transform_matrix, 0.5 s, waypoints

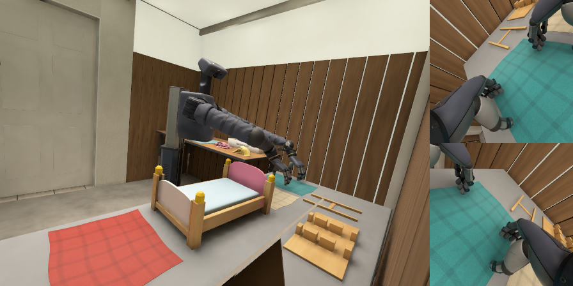R 578 18 29, 0 -1 -100, 94 -35 1, 60, tips 15 10 124, 21 84 126, 4 84 125, -12 85 122, -28 87 109. L 687 174 29, 0 0 -100, -64 77 0, 60, tips 15 -10 125, 21 -84 126, 4 -84 125, -13 -85 122, -27 -87 109. Base. Camera 376 -1168 390, -18 97 -16, 97 20 13
right matrix: 0.346 0.938 0.004 0.578 0.938 -0.346 -0.005 0.018 -0.004 0.005 -1.000 0.029; gripper: 0.060; thumb: 0.015 0.010 0.124; index: 0.021 0.084 0.126; middle: 0.004 0.084 0.125; ring: -0.012 0.085 0.122; little: -0.028 0.087 0.109
left matrix: -0.767 -0.642 -0.001 0.687 -0.642 0.767 -0.002 0.174 0.002 -0.001 -1.000 0.029; gripper: 0.060; thumb: 0.015 -0.010 0.125; index: 0.021 -0.084 0.126; middle: 0.004 -0.084 0.125; ring: -0.013 -0.085 0.122; little: -0.027 -0.087 0.109
base: 0.000 0.000 0.000

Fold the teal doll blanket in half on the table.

right matrix: 0.346 0.938 0.013 0.578 0.938 -0.345 -0.013 0.018 -0.007 0.017 -1.000 0.020; thumb: 0.015 0.009 0.124; middle: 0.004 0.085 0.125
left matrix: -0.767 -0.642 0.009 0.687 -0.642 0.767 -0.009 0.175 -0.001 -0.013 -1.000 0.019; thumb: 0.015 -0.009 0.125
